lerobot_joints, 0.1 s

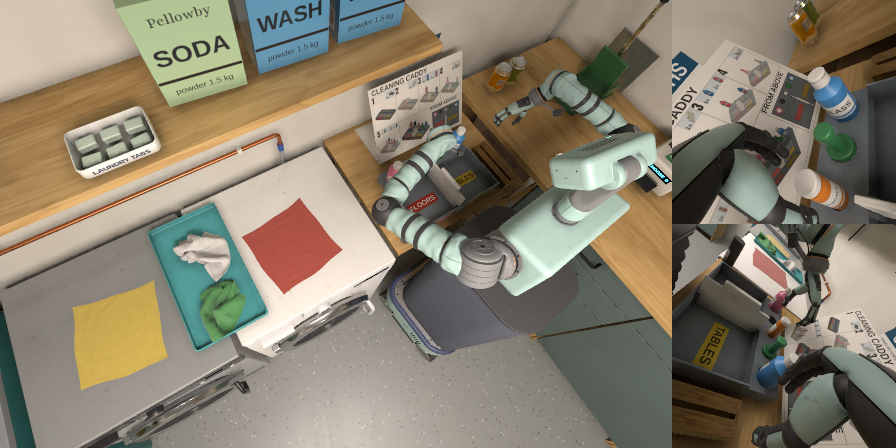R joints 7 72 8 119 125 -90 -3, 370 -330 192, 0 0 -100, 50 86 0, 48, tips 12 9 104, 17 69 105, 4 70 106. L joints 65 25 -56 101 71 -87 60, 466 -65 145, 1 -1 -100, -71 71 -2, 57, tips 12 -5 104, 18 -74 105, 4 -75 105. Torso joints 302. Base. Camera 71 708 1234, 29 -26 -92, -58 -81 4
{"right_j1.pos": 7.5, "right_j2.pos": 72.5, "right_j3.pos": 8.2, "right_j4.pos": 119.4, "right_j5.pos": 125.0, "right_j6.pos": -90.5, "right_j7.pos": -3.2, "right_grip.pos": 59, "right_thumb_x.pos": 12.5, "right_thumb_y.pos": 9.1, "right_thumb_z.pos": 104.1, "right_index_x.pos": 17.1, "right_index_y.pos": 69.5, "right_index_z.pos": 104.9, "right_middle_x.pos": 3.7, "right_middle_y.pos": 69.7, "right_middle_z.pos": 105.6, "left_j1.pos": 65.4, "left_j2.pos": 24.7, "left_j3.pos": -55.8, "left_j4.pos": 100.5, "left_j5.pos": 71.0, "left_j6.pos": -86.8, "left_j7.pos": 59.9, "left_grip.pos": 71, "left_thumb_x.pos": 12.3, "left_thumb_y.pos": -4.7, "left_thumb_z.pos": 104.4, "left_index_x.pos": 18.2, "left_index_y.pos": -73.9, "left_index_z.pos": 105.1, "left_middle_x.pos": 3.8, "left_middle_y.pos": -74.6, "left_middle_z.pos": 105.3, "t1.pos": 302.1, "forward.pos": 0.0, "left.pos": 0.0, "turn_left.pos": 0.0}

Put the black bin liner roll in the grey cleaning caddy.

{"right_j1.pos": 7.5, "right_j2.pos": 72.5, "right_j3.pos": 8.2, "right_j4.pos": 119.5, "right_j5.pos": 125.0, "right_j6.pos": -90.4, "right_j7.pos": -3.2, "right_grip.pos": 60, "right_thumb_x.pos": 12.2, "right_thumb_y.pos": 8.3, "right_thumb_z.pos": 104.7, "right_index_x.pos": 17.2, "right_index_y.pos": 69.7, "right_index_z.pos": 104.9, "right_middle_x.pos": 3.8, "right_middle_y.pos": 69.7, "right_middle_z.pos": 105.7, "left_j1.pos": 65.8, "left_j2.pos": 28.1, "left_j3.pos": -54.9, "left_j4.pos": 106.2, "left_j5.pos": 74.2, "left_j6.pos": -90.0, "left_j7.pos": 63.3, "left_grip.pos": 71, "left_thumb_x.pos": 12.3, "left_thumb_y.pos": -4.3, "left_thumb_z.pos": 104.4, "left_index_x.pos": 18.1, "left_index_y.pos": -74.1, "left_index_z.pos": 105.1, "left_middle_x.pos": 3.8, "left_middle_y.pos": -74.9, "left_middle_z.pos": 105.3, "t1.pos": 302.0, "forward.pos": 0.2, "left.pos": 0.0, "turn_left.pos": 0.0}
